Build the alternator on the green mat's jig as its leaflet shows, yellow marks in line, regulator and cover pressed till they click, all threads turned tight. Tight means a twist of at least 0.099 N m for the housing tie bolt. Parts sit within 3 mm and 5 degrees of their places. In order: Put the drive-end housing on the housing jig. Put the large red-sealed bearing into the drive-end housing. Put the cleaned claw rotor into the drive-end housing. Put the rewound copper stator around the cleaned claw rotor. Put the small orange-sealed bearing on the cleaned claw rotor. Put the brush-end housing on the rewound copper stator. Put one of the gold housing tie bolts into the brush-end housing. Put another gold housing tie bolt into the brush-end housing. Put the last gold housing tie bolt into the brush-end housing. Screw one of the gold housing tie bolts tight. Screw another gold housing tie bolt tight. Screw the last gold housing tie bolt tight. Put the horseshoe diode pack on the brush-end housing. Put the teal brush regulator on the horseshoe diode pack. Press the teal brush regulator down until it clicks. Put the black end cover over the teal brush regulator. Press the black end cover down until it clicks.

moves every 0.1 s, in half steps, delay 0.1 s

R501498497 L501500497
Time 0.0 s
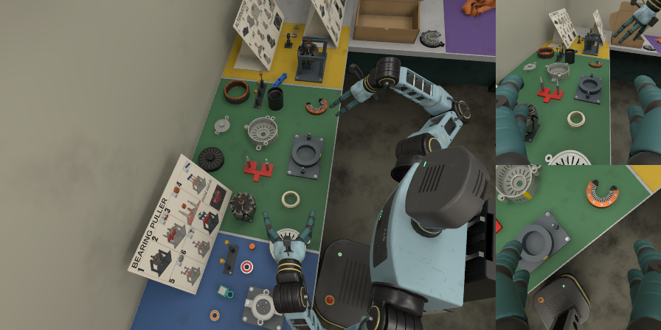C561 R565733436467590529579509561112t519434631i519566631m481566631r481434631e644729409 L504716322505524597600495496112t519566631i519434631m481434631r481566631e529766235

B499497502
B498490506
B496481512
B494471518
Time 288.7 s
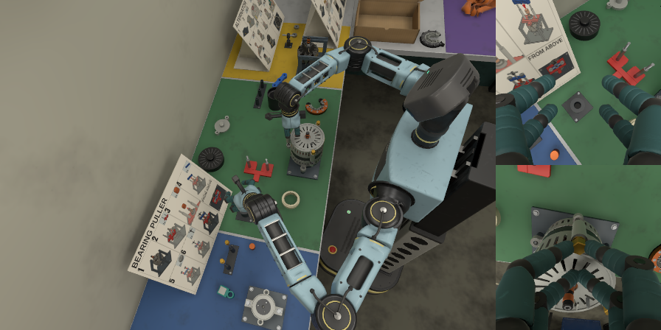C561 R514755421509600499516499599008t518489630i519513631m481505631r481495631e572705465 L464740354461574554581500558047t519532631i519468631m481468631r481532631e526705259

R492498484498646501500
R489498485498646501500
R486498489500646500500
R486498493500644500500
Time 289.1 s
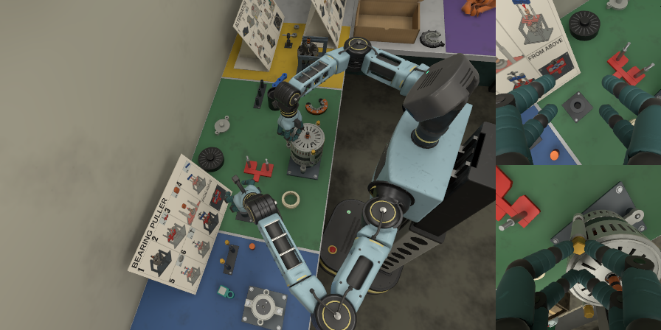C561 R512755418505600492586499551008t518489630i519513631m481505631r481495631e572706465 L464740354461574554581500558047t519532631i519468631m481468631r481532631e526705258

R486498498500644500500
R485498501501646502500
R486498507501646502500
R487498510501646502500
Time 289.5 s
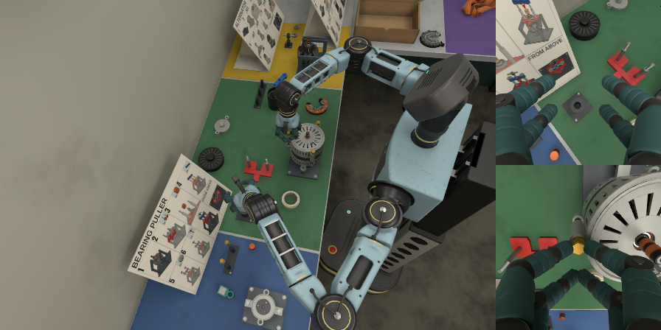C561 R508755418498600492594499467008t518488631i519512630m481505631r481495631e572706466 L464740354461574554581500558047t519532631i519468631m481468631r481532631e526705258

R489498514500646500500
R492498517500646500500
R496498520498646501500
R500498520501644502500e499486498
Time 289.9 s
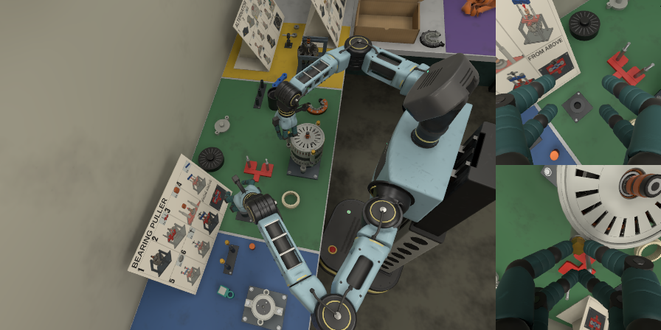C561 R505755420492600497535499406008t518488631i519512630m481505631r481495631e572705466 L464740354461574554581500558047t519532631i519468631m481468631r481532631e526705258

R505498520501644502500
R509498518500638500500t500512495i500483492m500483491r500517491
R509496514500598500500t500504498i500494497m500494497r500506497
R507496506500552500500t500499500i500501500m500501500r500499500
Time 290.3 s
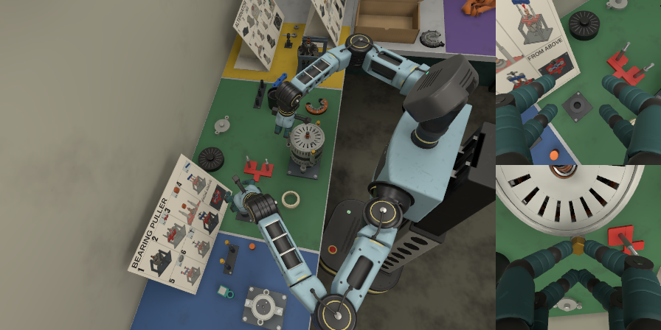C561 R506755424492600504454500411008t518488631i519512631m481505631r481494631e573703466 L464740354461574554581500558047t519532631i519468631m481468631r481532631e526705258

Rt500497500i500503500m500503500r500497500
R503496501t500495500i500505500m500505500r500495500
Rt501493500i500507500m500511500r500490500
Ri500503500r500490500
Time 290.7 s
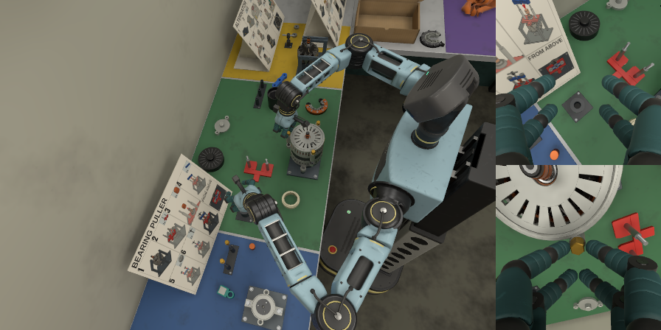C561 R506755424493600505442500419017t518483631i519516631m481509631r481490631e573703466 L464740354461574554581500558047t519532631i519468631m481468631r481532631e526705258

Rt500499500
Rt500502500
R503498496500474500500m500502500
R499494489500428500500
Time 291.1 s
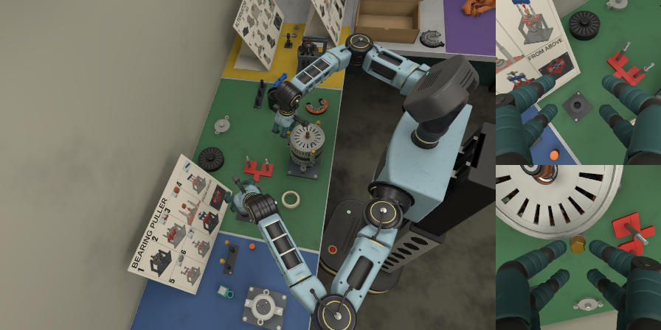C561 R506755424493600505443500418022t518481631i519519631m481518631r481482631e573703466 L464740354461574554581500558047t519532631i519468631m481468631r481532631e526705259

R499494485500386500500
R500496480500364500500
R504498480500356500500
R508498481498356501500
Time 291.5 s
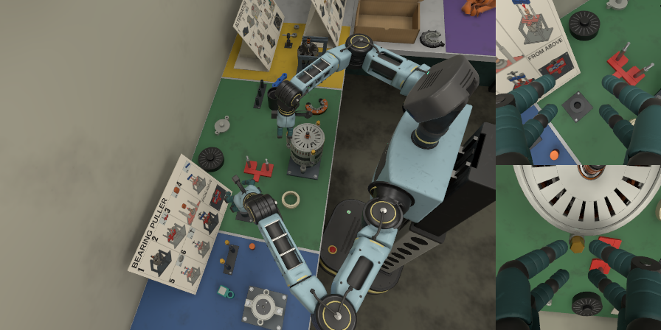C561 R505754421492600499505500400021t519482631i519519631m481519631r481481631e573703466 L464740354461574554581500558047t519532631i519468631m481468631r481532631e526705259

R511498481498354501500
R515500484500354500500
R519500489501354502500
R523500492500356500500
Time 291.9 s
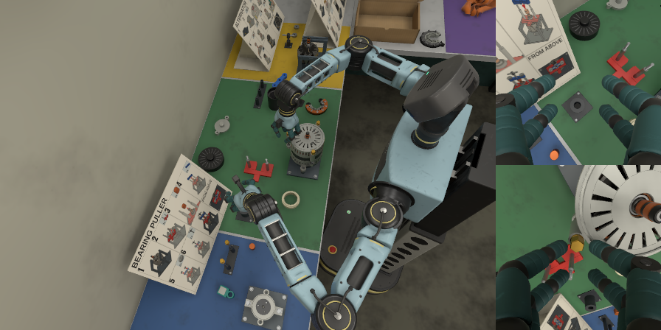C561 R507754418495600493580499440021t519482631i519519631m481519631r481481631e572705466 L464740354461574554581500558047t519532631i519468631m481468631r481532631e526705259

R524498495500356500500
R524498500500356500500
R524498504500354500500
R522500509500354500500
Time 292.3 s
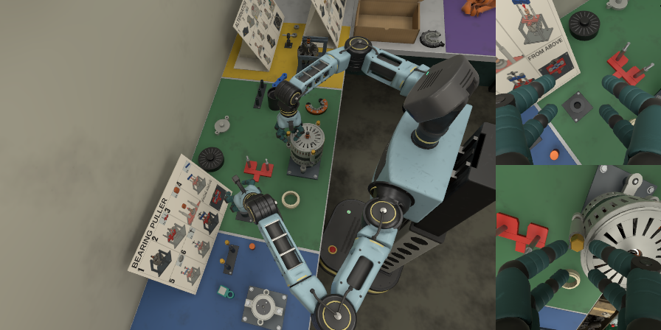C561 R511754417502600492598499522021t519482631i519519631m481519631r481481631e572706465 L464740354461574554581500558047t519532631i519468631m481468631r481532631e526705259

R519500513500354500500
R517500516500356500500
R513498518500356500500
R508498523500356500500
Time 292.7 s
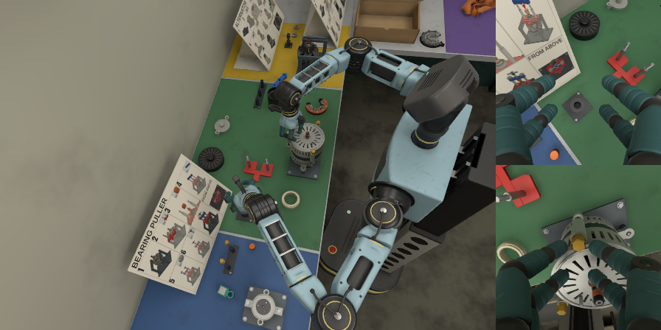C561 R514754419508600496546500589021t519482631i519519631m481519631r481481631e572706465 L464740354461574554581500558047t519532631i519468631m481468631r481532631e526705259

R504498522500354500500
R500500522500354500500
R496500520502354499500
R491502518502356499500
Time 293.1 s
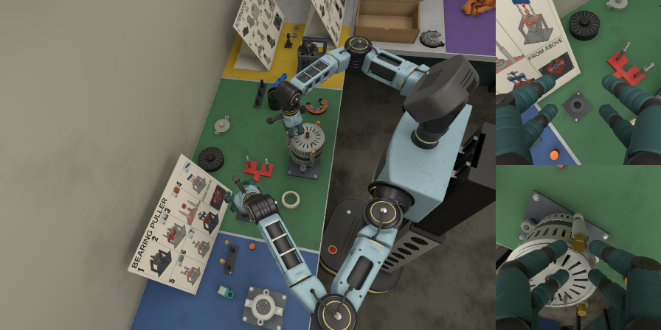C561 R514754423508600504461500592021t519482631i519519631m481519631r481481631e572706465 L464740354461574554581500558047t519532631i519468631m481468631r481532631e526705259

R487504515500356500500t500505500i500496500m500495500r500505500
R485506511500356500500
R488504508500380500500t500505500i500496500m500495500r500505500
R494502505500428500500t500505500i500496500m500495500r500505500
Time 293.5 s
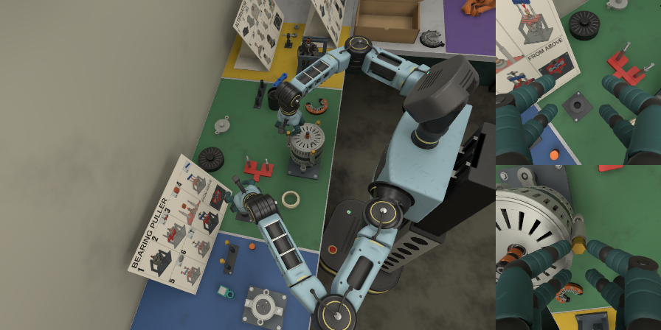C561 R511755426502600508405500531014t519486631i519516631m481515631r481485631e572705465 L464740354461574554581500558047t519532631i519468631m481468631r481532631e526705259

Rt500499500i500501500m500495500r500505500
Rt500499500m500495500r500505500
Rm500495500r500505500
R503500501m500495500r500505500
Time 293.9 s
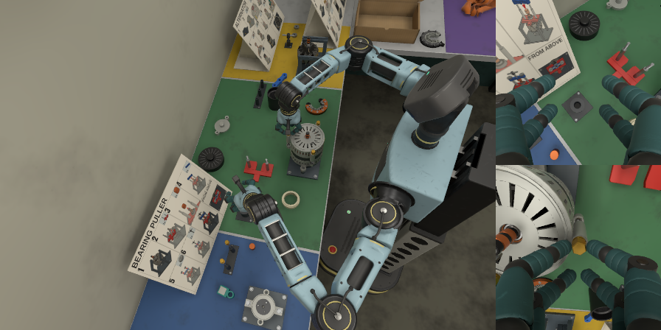C561 R510755426501600509400500510015t519485631i519516631m481510631r481491631e572705466 L464740354461574554581500558047t519532631i519468631m481468631r481532631e526705259

Rt500501500m500497500r500503500
Rt500507497i500491497m500493496r500507496
R506500499500526500500m500493496e500496500
R512500497500572500500t500506498
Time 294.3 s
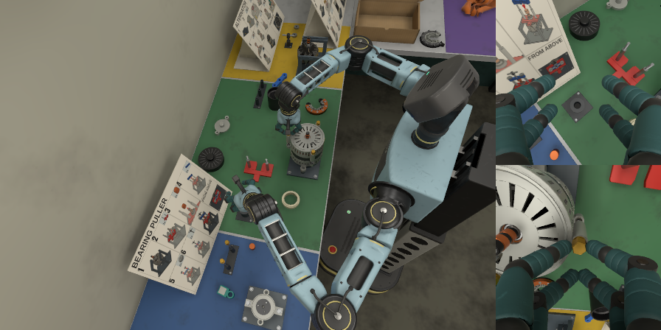C561 R510755426501600509401500511011t519487631i519515630m481506631r481494631e572705466 L464740354461574554581500558047t519532631i519468631m481468631r481532631e526705259

R517500494500612500500t500505498i500492497m500492496r500507496
R519500489500634500500t500507498i500491497m500491496r500509496
R518500487500642500500t500506498m500492496r500508497
R516498483500644500500i500490496m500491496r500509496
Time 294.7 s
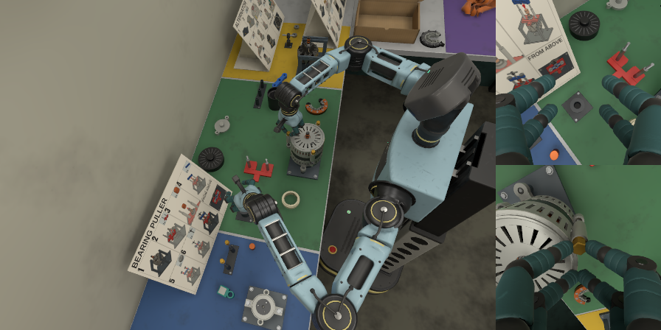C561 R513755425506600506427500568010t518488630i519514630m481506630r481494630e572705465 L464740354461574554581500558047t519532631i519468631m481468631r481532631e526704259

R511498481500646500500t500507497i500488495m500489495r500511495
R508500481500646500500t500508497i500487495m500488494r500512494
R504500480500646500500i500486494m500487493r500513493
R500498480500646500500t500509496i500484494m500486493r500514493e497498499
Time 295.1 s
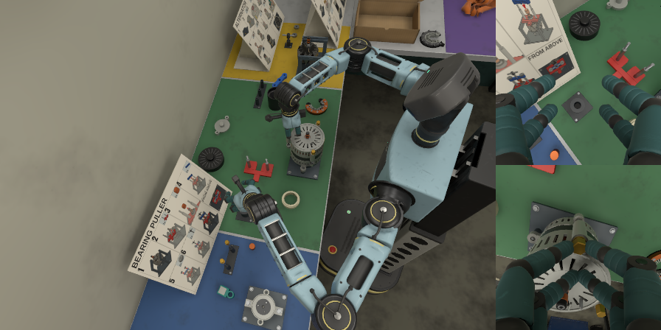C561 R514755421509600500505500600009t518488630i519514630m481506630r481494630e572706465 L464740354461574554581500558047t519532631i519468631m481468631r481532631e526704258

R494498483500646500500t500510496i500484493m500485492r500515492
R490498485500644500500t500511495i500483492m500484491r500516491
R488498488500644500500t500512495i500482492m500483491r500517491
R487498491500646500500t500513495i500481491m500481490r500518490
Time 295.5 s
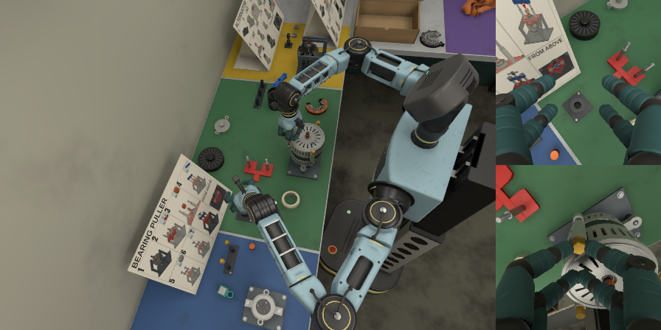C561 R512755418506600493580499560009t518488630i519513630m481505630r481495630e572706465 L464740354461574554581500558047t519532631i519468631m481468631r481532631e526705258

R485498496500646500500t500514494i500480490m500480489r500519489
R484498499500646500500i500479489m500480488r500520488
R484498503500646500500
R486498509501646502500
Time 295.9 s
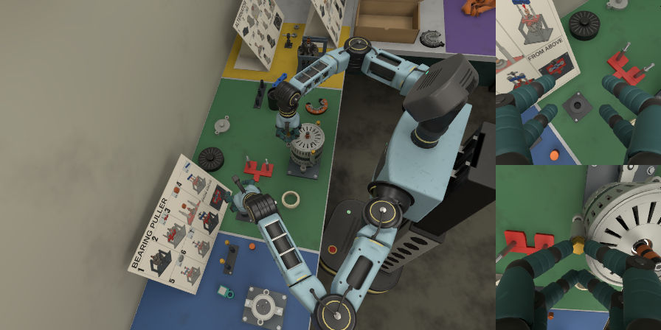C561 R508755417499600491597499477008t519488630i519513630m481505630r481495630e572706466 L464740354461574554581500558047t519532631i519468631m481468631r481532631e526705258

R488498512501646502500
R492498515501644502500
R495498518498644501500
R499498521498646501500
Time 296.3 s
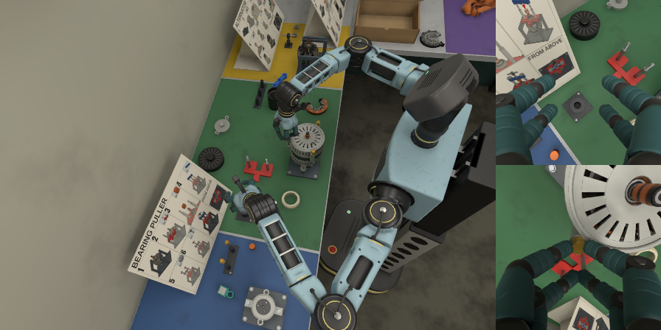C561 R506755420493600496545500411008t518488630i519512630m481505630r481495630e572705466 L464740354461574554581500558047t519532631i519468631m481468631r481532631e526705258

R503498521500646500500
R508498521500646500500
R510496515500620500500t500508497i500490496m500489495r500511495
R509496509501574502500t500499500i500499500m500500501r500499500
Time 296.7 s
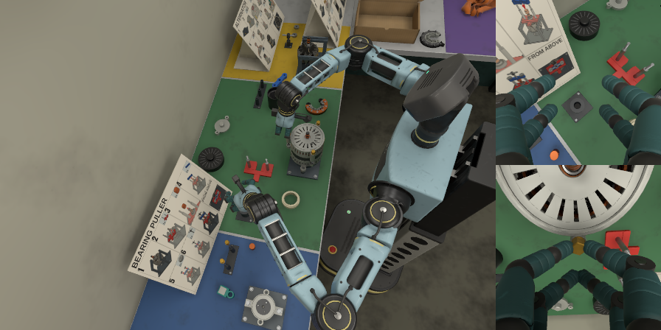C561 R505755424492600503462500408008t518488630i519512630m481505630r481495630e573705466 L464740354461574554581500558047t519532631i519468631m481468631r481532631e526705258

Rt500498500i500502500m500502500r500498500
R503496501t500496500i500504500m500504500r500496500
Rt500495500i500506500m500510500r500491500
Rt500494500m500510500r500491500
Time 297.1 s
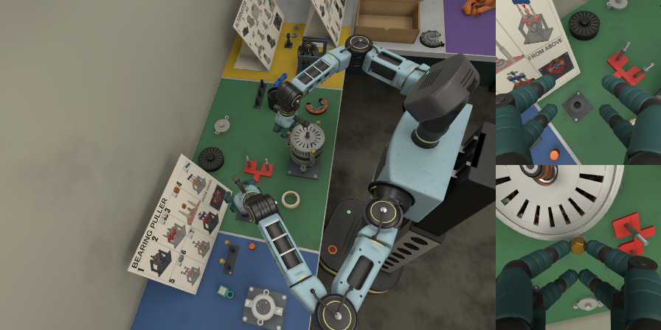C561 R506755424492600505442500418015t518484631i519516630m481508631r481491630e573704466 L464740354461574554581500558047t519532631i519468631m481468631r481532631e526705258

Rt500498500i500501500m500508500
Rr500496500
R503498501500492500500i500499500r500497500
R502496495500458500500i500500501r500498501
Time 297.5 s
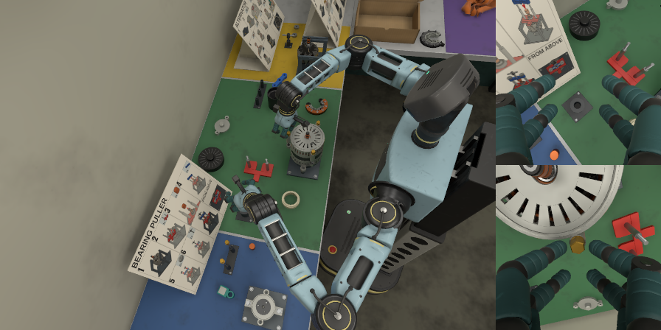C561 R506755424492600505442500418021t518481631i519518630m481517631r481483630e573704466 L464740354461574554581500558047t519532631i519468631m481468631r481532631e526705259

R499494489500418500500
R499494485500388500500m500501500
R500496482500376500500
R502498481500374500500
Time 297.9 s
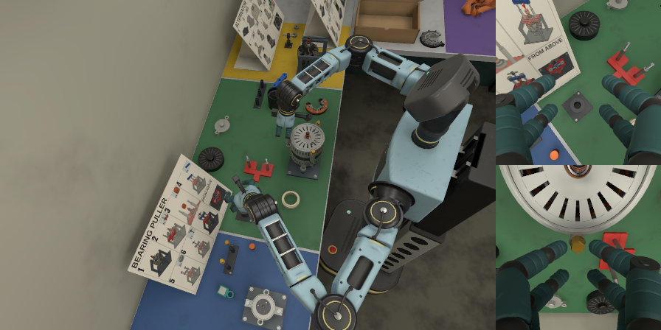C561 R505754422491600501487500401021t518481631i519519631m481518631r481481631e573704466 L464740354461574554581500558047t519532631i519468631m481468631r481532631e526705259

R507498481500374500500
R510498484500374500500
R515500484500372500500
R516502488500372500500
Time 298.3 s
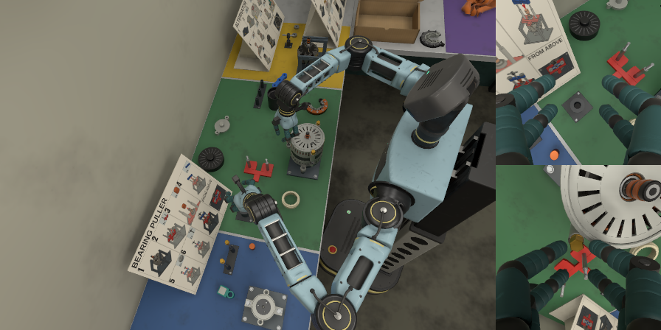C561 R506754419493600495559500419021t518481631i519519631m481519631r481481631e572705466 L464740354461574554581500558047t519532631i519468631m481468631r481532631e526705259

R520504491500372500500t500504500i500494500m500496500r500505500
R520506495500374500500
R521506497500380500500t500504500i500494500m500496500r500505500
R515504499500416500500t500499500i500494500m500496500r500505500
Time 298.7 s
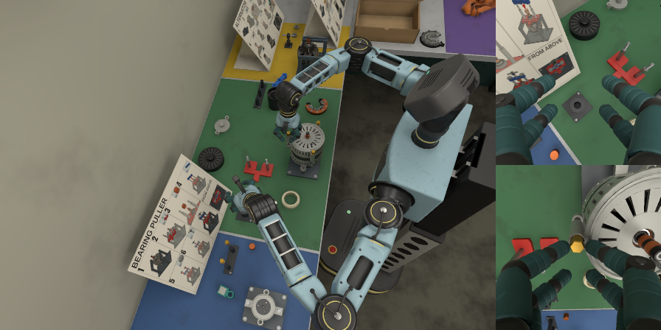C561 R509755417499600492598500483014t518484631i519514631m481516631r481485631e572706466 L464740354461574554581500558047t519532631i519468631m481468631r481532631e526705259

Ri500499499m500496500r500505500
Rm500496500r500505500
Ri500499499m500496500r500505500
Rm500496500r500505500
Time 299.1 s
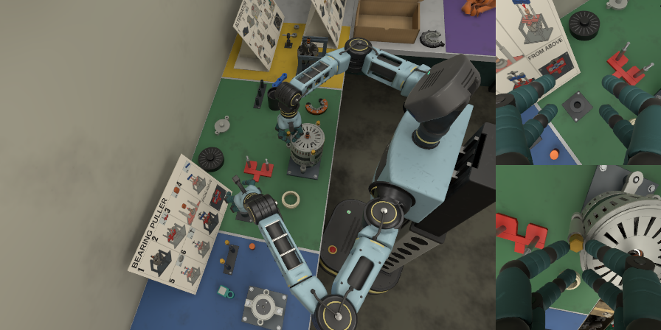C561 R510755417502600492599499510016t518483631i519515631m481511631r481490631e572707465 L464740354461574555581500558047t519532631i519468631m481468631r481532631e526705259

Ri500499500m500496500r500505500
R501500502500502500500m500496500
R501500502500510500500m500496500
R495500503498546501500t500503499i500494498m500496498r500506497
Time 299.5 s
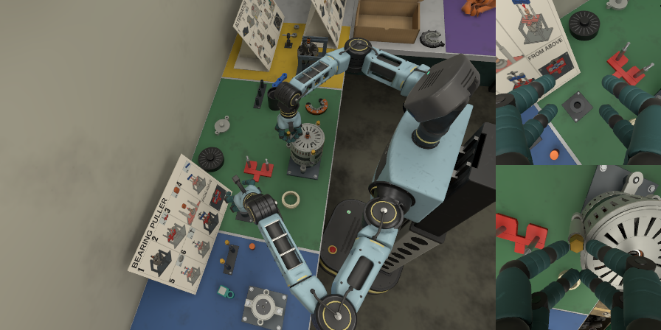C561 R510755417502600492600499510016t518483631i519515632m481508631r481494632e572707465 L464740354461574554581500558047t519532631i519468631m481468631r481532631e526705259

R488500503499586503500t500505498i500490496m500493496r500509495
R485500505501616502500m500493496
R486500507500628500500i500492497r500508496
R485500511500632500500t500504499i500492497m500492496r500509496
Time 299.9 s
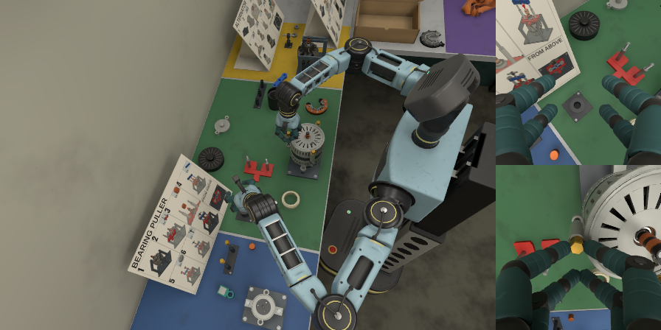C561 R508755418497600492592500460011t518485630i519512630m481507630r481496631e572707466 L464740354461574554581500558047t519532631i519468631m481468631r481532631e526705259

R489500514498634501500t500505499i500492497m500491496r500510495e499492503
R492502517499636503500t501506498i500490496m500489495r500511494e501490502
R496504520501636502500t501507498i500489496m500488495r500513494
R501504522500634500500t500507497i500488495m500487494r500514493
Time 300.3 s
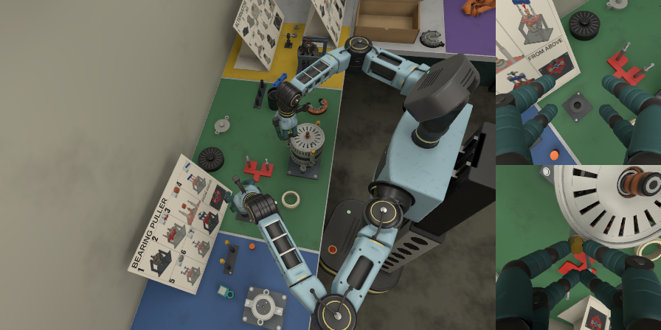C561 R505755420492600497534500406010t518486630i519512630m481507630r481496630e572706466 L464740354461574554581500558047t519532631i519468631m481468631r481532631e526705259

R503502521500626500500t500506498i500490496m500489495r500511495
R505502515500590500500t500502499i500497499m500496498r500504498
R506500508500548500500t500499500i500501500m500501500r500499500
Rt500496500i500503500m500503500r500497500
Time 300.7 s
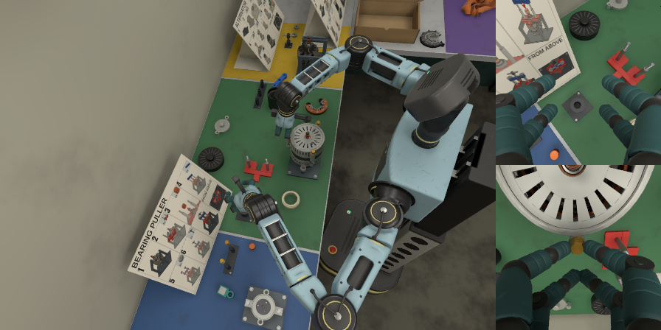C561 R505756423492600503469500405011t518485630i519513630m481508630r481495631e572705466 L464740354461574554581500558047t519532631i519468631m481468631r481532631e526705259

Rt500496500i500504500m500504500r500496500
hold
Rt500501500m500504500r500496500
Rm500507500r500490500
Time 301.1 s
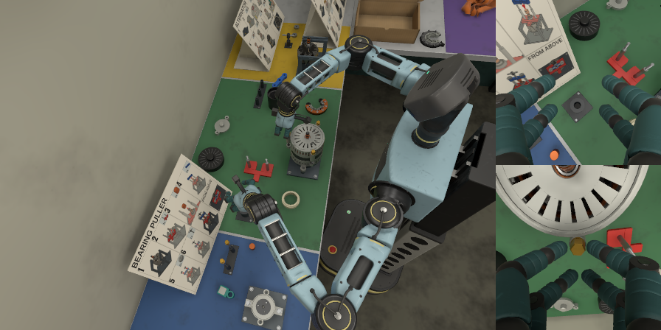C561 R505756423492600503466500406019t518481630i519517630m481512631r481492631e573705466 L464740354461574554581500558047t519532631i519468631m481468631r481532631e526705259

Rt500501501i500501500
R501496497500476500500t500499501r500493500
R500490491500432500500i500501501
R502488486500392500500
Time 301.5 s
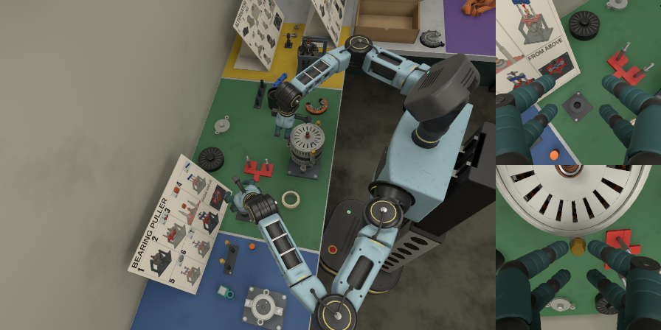C561 R505755423492600502473500404019t518482631i519517630m481518631r481483631e572705466 L464740354461574554581500558047t519532631i519468631m481468631r481532631e526705259

R505490482500370500500
R509494482498364501500
R511498481498362501500
R515500484500362500500
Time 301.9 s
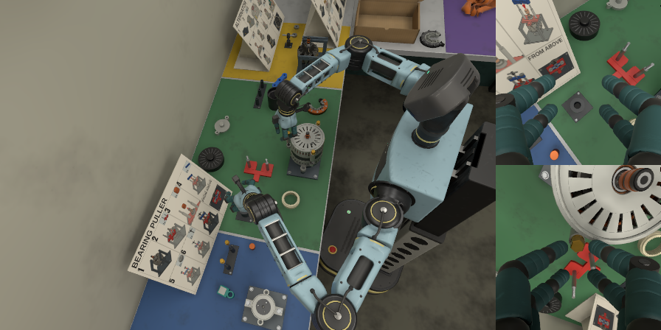C561 R506754420493600495547499412020t518482631i519518631m481518631r481482631e572705466 L464740354461574554581500558047t519532631i519468631m481468631r481532631e526705259

R518500487500362500500
R521498492500362500500
R522498496500362500500
R524498500500362500500
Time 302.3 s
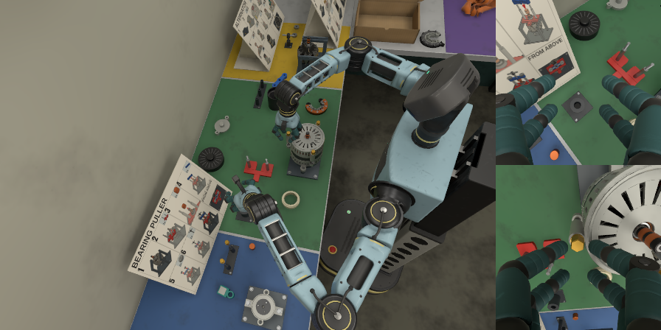C561 R508754417499600492597499475020t518482631i519518631m481518631r481482631e572706465 L464740354461574554581500558047t519532631i519468631m481468631r481532631e526705259

R523500502498362501500
R521500508498362501500
R520500510500362500500
R518500514500362500500
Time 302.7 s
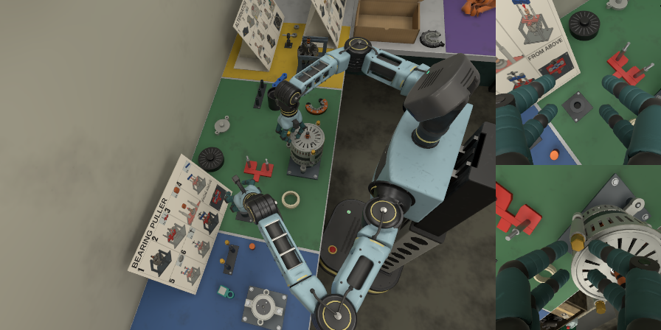C561 R512754418505600493584500555020t518482631i519518631m481518631r481482631e572706465 L464740354461574554581500558047t519532631i519468631m481468631r481532631e526705259

R515504517500362500500
R511506519500362500500t500504500i500495500m500496500r500505500
R508508521500362500500
R504506518500388500500t500504500i500495500r500505500
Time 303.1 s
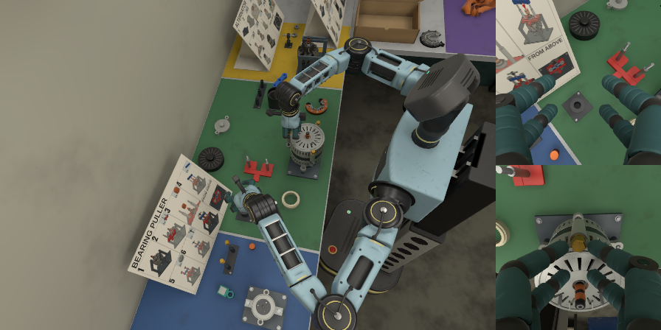C561 R514755421509600499516500599016t518484631i519516631m481516631r481484631e572706465 L464740354461574554581500558047t519532631i519468631m481468631r481532631e526705259

R503504512500432500500t500504500i500494499m500496500r500505500
Rt500504500i500500499m500496500r500505500
R503500501t501500500r500505500
Rm500496501r500505500
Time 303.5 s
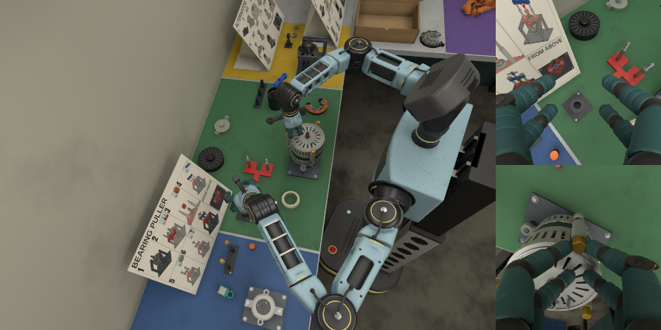C561 R514756423509600502476500597012t518487631i519515631m481512631r481490631e572706465 L464740354461574554581500558047t519532631i519468631m481468631r481532631e526705259

R503500501500502500500t500499500m500496501r500505500
Rm500496500r500504500
Ri500501500m500495500
Rt500509497i500488496m500488494r500511494
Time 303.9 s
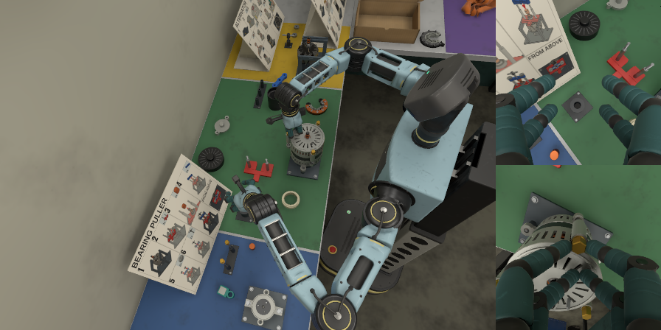C561 R514756423509600502477500597013t519486631i519515631m481508631r481494631e572706465 L464740354461574554581500558047t519532631i519468631m481468631r481532631e526705259

Rt500517492i500476488m500476485r500523485
Rt500522488i500468481m500469477r500531477
R503498501m500470478r500530478
Ri500469481m500470479
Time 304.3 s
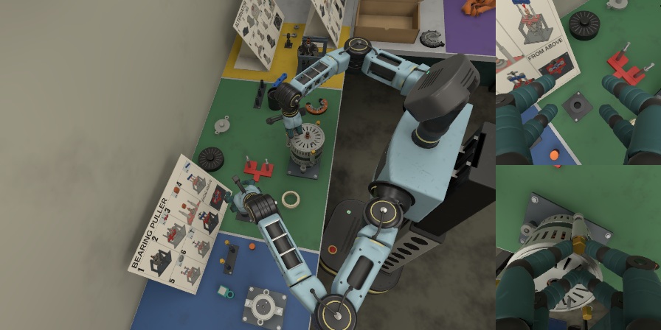C561 R514756423509600502477500597008t519489630i519513630m481506630r481496630e572706465 L464740354461574554581500558047t519532631i519468631m481468631r481532631e526705259

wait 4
R503496501
hold
hold
R502498495500548500500
R501498488500594500500
R499498483501628502500
R497496484501632502500
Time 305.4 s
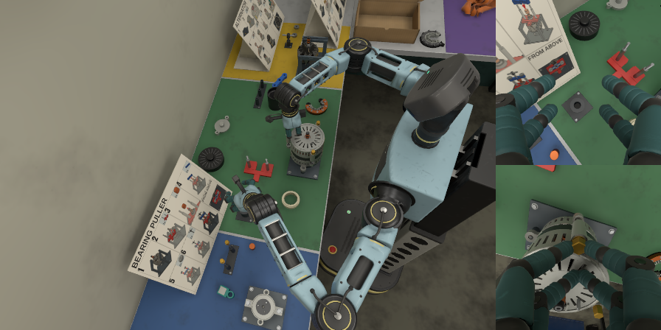C561 R514756422509600500500500600007t518489630i519512630m481506630r481496630e572707465 L464740354461574554581500558047t519532631i519468631m481468631r481532631e526705259

R498496487500598500500
hold
hold
hold
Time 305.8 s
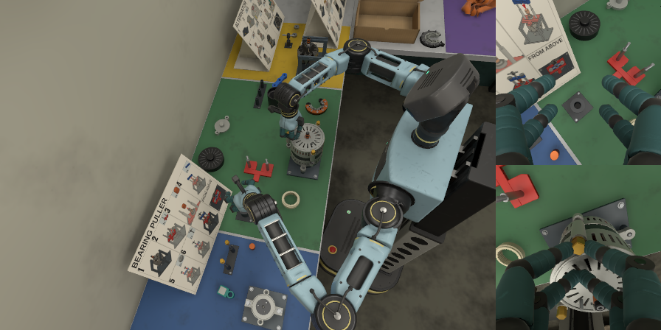C561 R513756419508600495557499582007t517489630i519512630m481506630r481496630e572707465 L464740354461574554581500558047t519532631i519468631m481468631r481532631e526705259

hold
R503496501501502502500
hold
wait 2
Rt501511495i500483492m500484491r500516491
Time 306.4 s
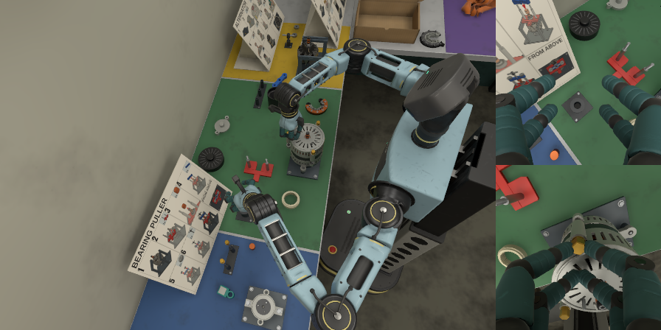C561 R513756419508600495559499581007t517489630i519513630m481506630r481496630e572707465 L464740354461574554581500558047t519532631i519468631m481468631r481532631e526705258

Rt501500500i500499500m500499500r500500499
R505494502t500498500i500502500m500502500r500498500
Rt500496500i500504500m500504500r500496500
Rt500494500i500506500m500510500r500489500
R503500501t501494500i500506500
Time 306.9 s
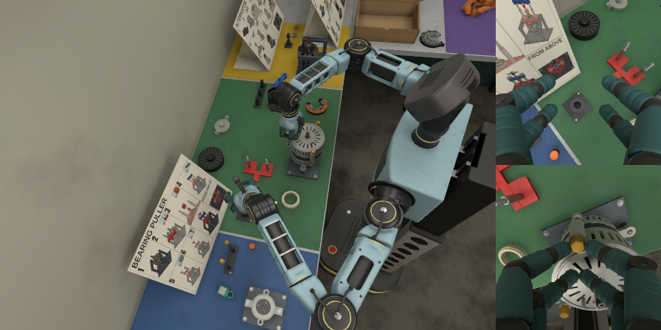C561 R513755419508600496559499581015t517485630i519516630m481509631r481492630e572707465 L464740354461574554581500558047t519532631i519468631m481468631r481532631e526705259

Rt501497500i500502500m500508500r500491500
Rt501500500
hold
Ri500499501r500499501
